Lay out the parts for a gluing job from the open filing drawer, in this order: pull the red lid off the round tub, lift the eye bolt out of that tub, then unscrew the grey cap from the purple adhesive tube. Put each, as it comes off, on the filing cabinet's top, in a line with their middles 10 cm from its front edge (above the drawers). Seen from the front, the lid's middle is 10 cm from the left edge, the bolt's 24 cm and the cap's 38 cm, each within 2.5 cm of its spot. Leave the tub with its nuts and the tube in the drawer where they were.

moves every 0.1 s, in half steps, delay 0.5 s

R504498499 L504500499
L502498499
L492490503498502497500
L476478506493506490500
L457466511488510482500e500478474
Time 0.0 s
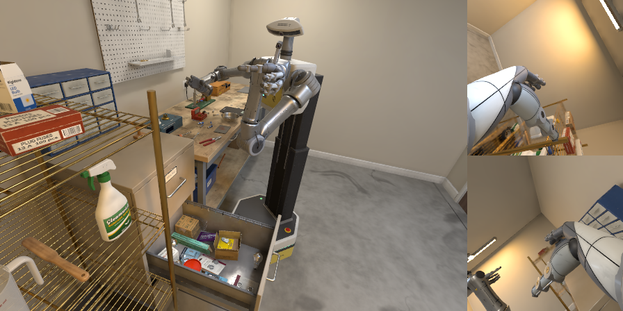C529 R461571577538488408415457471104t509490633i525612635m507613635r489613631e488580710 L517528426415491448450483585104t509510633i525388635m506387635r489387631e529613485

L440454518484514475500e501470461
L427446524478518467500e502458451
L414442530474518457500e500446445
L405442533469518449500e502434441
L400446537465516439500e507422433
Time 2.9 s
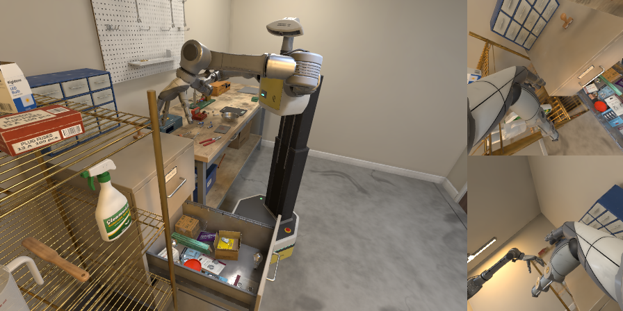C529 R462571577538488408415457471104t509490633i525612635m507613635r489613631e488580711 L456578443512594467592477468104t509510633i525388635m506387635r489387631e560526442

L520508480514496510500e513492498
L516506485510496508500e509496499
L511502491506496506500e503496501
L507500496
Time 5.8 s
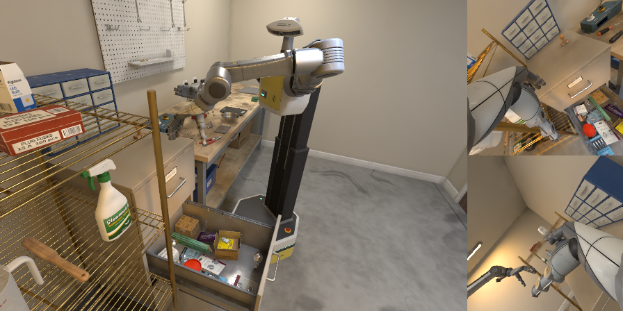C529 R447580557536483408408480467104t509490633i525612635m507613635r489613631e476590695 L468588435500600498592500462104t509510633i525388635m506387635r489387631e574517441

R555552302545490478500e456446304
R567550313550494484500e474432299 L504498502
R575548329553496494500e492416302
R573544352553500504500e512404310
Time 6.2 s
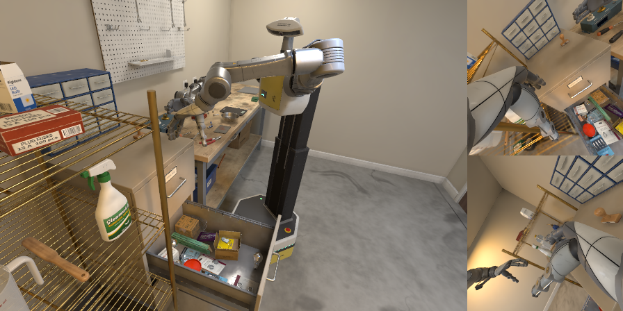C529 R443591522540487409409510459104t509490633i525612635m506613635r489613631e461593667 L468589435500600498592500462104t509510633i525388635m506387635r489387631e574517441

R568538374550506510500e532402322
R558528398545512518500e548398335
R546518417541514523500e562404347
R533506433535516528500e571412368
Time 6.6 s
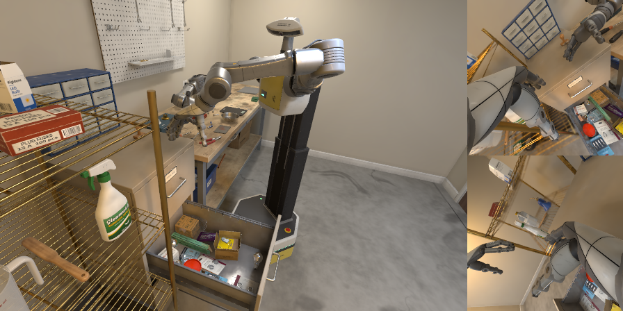C529 R453601487546505412416533458104t509490633i525612635m506613635r489613631e452584628 L468589435500600498592500462104t509510633i525388635m506387635r489387631e575517441

R523496447529518529500e576424386
R514488460521518529500e574440404
R508480468516516528500e568454425
R506480480511514524500e558466443
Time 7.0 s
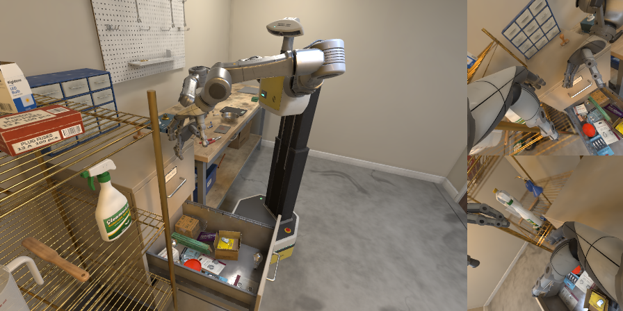C529 R467612458542540418412540474104t509490633i525612635m506613635r489613631e457565593 L468589434500600498592500462104t509510633i525388635m506387635r489387631e575517441

R504482488506510517500e545478456
R503486493504508509500
R502492499
R502496503501502502500
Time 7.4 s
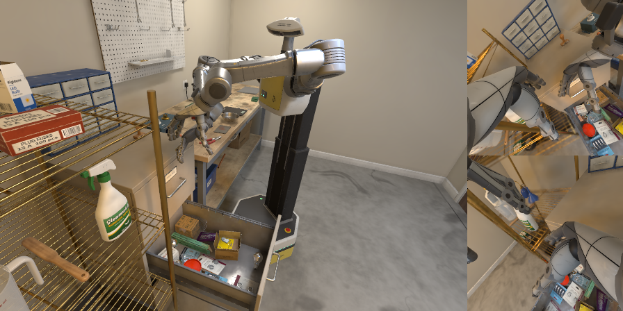C529 R470612447523560424404525491104t509490633i525612635m506613635r489613631e471549571 L468589434500600498592500462104t509510633i525388635m506387635r489387631e575517441

hold
R502498503
hold
R502502503 L502500503
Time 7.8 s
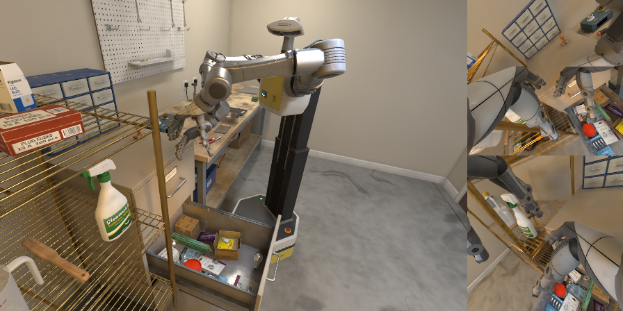C529 R471610444512566425401515498104t509490633i525612635m506613635r489613631e480542563 L468589435500600498592500462104t509510633i525388635m506387635r489387631e574517441

R503508505e502518496 L502506503e491514501
R502516503e503526498 L501516504e491524501
R501524504e502536499 L501526504e491534501
R501532504e501544497 L502532503e493542500
R502542503e501552497 L502542503e493550500
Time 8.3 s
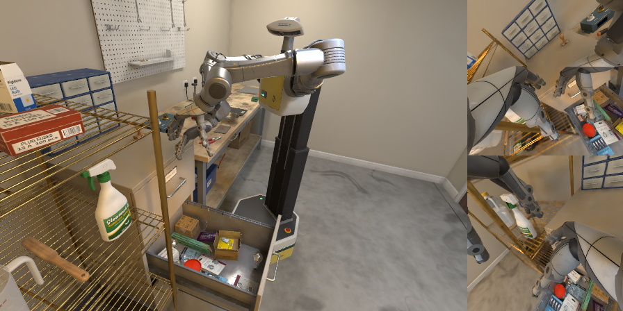C529 R470610444511566426401514498104t509490633i525612635m506613635r489613631e481542562 L468589435500600498592500462104t509510633i525388635m506387635r489387631e575517441

R502548503e504556495 L502548503e492552498
R502552503e504558495 L502552503e489552498
R502548503e502554496 L502546503e490548499
R503542505e502550496 L501542504e490548499
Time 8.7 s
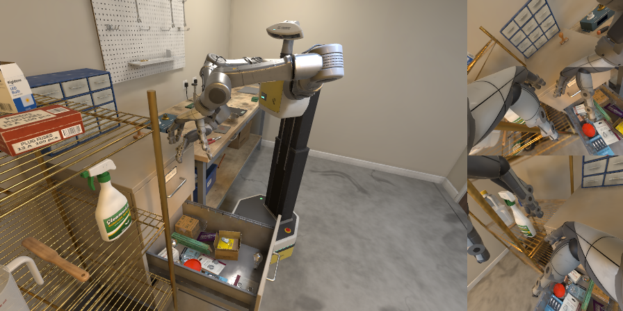C529 R470613444511566425401515498104t509490633i525612635m506613635r489613631e481546562 L468592435499600498592500462104t509510633i525388635m506387635r489387631e574520441

R502536506e503546498 L501536504e491546501
R501536504e503548498 L503538505e493548500
R501540504e502552496 L502540503e493550500
R502544503e502554496 L502542503e492550498
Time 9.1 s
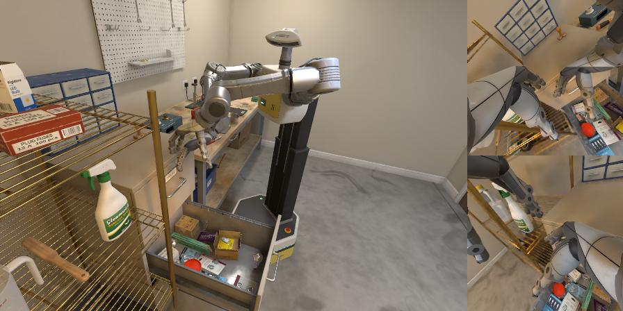C529 R470623444511566426401515498104t509490633i525612635m506613635r489613631e481555562 L468602434500600498592500462104t509510633i525388635m506387635r489387631e574530441

R502540503e502550496 L502538503e491546501
R502538503e503550498 L501538504e491546501
R501542504e503552498 L501542504e491550501
R502546503e502556496 L502546503e492554498
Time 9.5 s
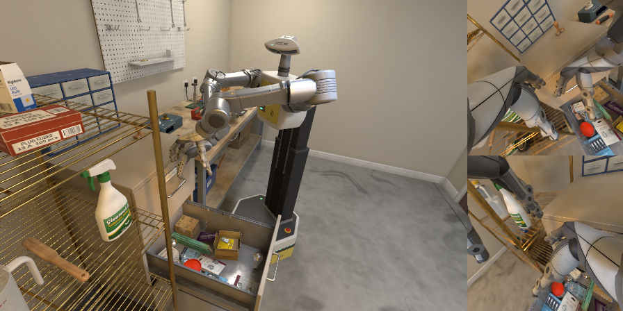C529 R470632444511566425401514498104t509490633i525612635m506613635r489613631e481564562 L468611435500600498592500462104t509510633i525388635m506387635r489387631e574538441

R502540503e502550496 L502540503e493548500
R502540503e502550499 L502540503e493548500
R501538504e502550499 L501538504e493548500
R501538504e502550499 L502538503e493548500
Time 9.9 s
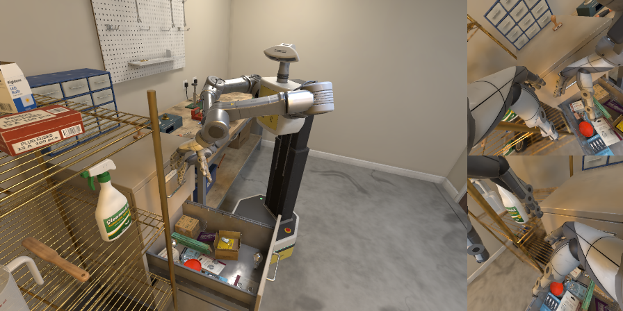C529 R470642444511566426401515498104t509490633i525612635m506613635r489613631e481573562 L468621435499600498592500462104t509510633i525388635m506387635r489387631e574547441

R502540503e503550498 L502540503e493548500
R502544503e502552496 L502542503e493548500
R502540503e502550496 L502540503e493546500
R502538503e503548498 L502538503e491546501
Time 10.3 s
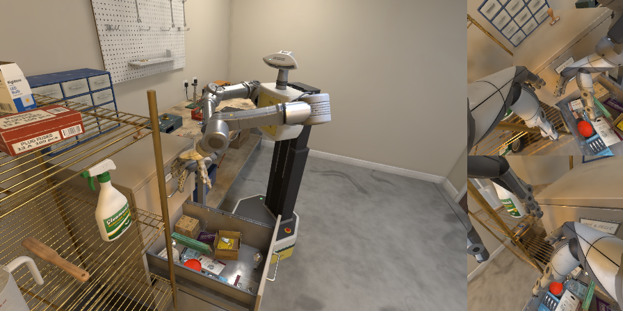C529 R470651444511566426401515498104t509490633i525612635m506613635r489613631e481582562 L468630435500600498592500462104t509510633i525388635m506387635r489387631e574556441

R502540503e503552498 L501542504e491550501
R502546503e502556496 L501546504e492554498
R499540503e501550497 L501540502e493548500
R501538502e503548498 L501538502e493546500
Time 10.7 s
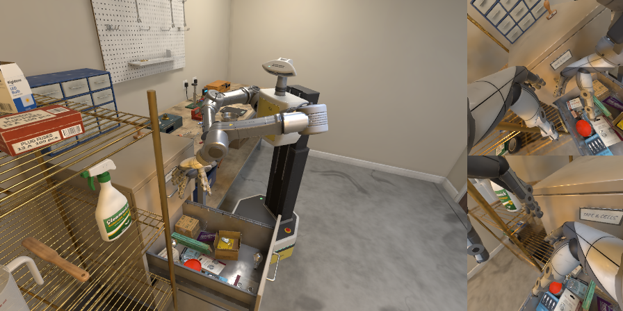C529 R470660444511566426401515498104t509490633i525612635m506613635r489613631e481591562 L468639435500600498592500462104t509510633i525388635m506387635r489387631e574565440

R502540503e503550498 L502538503e493548500
R503544505e502552499 L502542503e493550500
R501538504e502548499 L502538503e493546500
R499530503e502544499 L501530504e494542502
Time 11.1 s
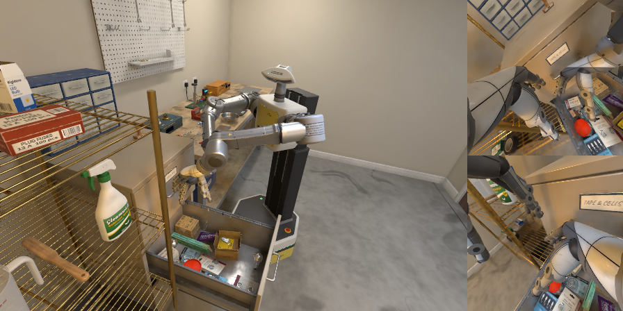C529 R471669444511566426401515498104t509490633i525612635m506613635r489613631e481600562 L468648435500600498592500462104t509510633i525388635m506387635r489387631e574575440

R501520502e502534499 L501520504e494534502
R502512503e502524499 L502512503e493524500
Le493512500
hold
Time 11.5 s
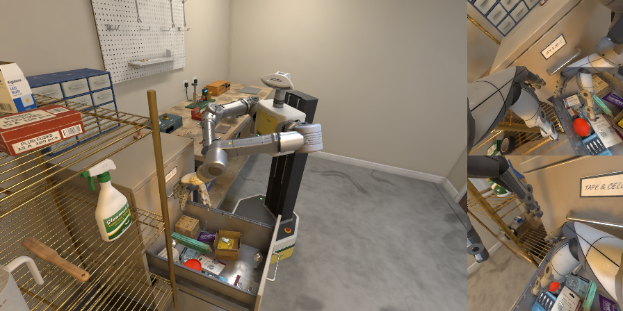C529 R471678444511566426401515498104t509490633i525612635m506613635r489613631e481609562 L468657435500600498592500462104t509510633i525388635m506387635r489387631e574583441

hold
hold
hold
hold
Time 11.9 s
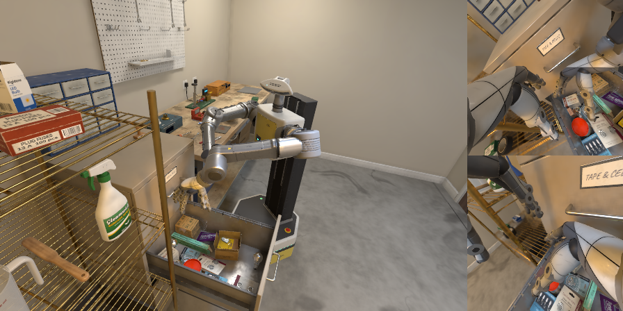C529 R470682444511566425401515498104t509490633i525612635m506613635r489613631e481615562 L468661435500600498592500462104t509510633i525388635m506387635r489387631e574589441

R502498503e493526504
Re485546510
Re482558512
R498498497e490554507 L499498498
R492498477e514544488 L497504478
R488500456 L496510462
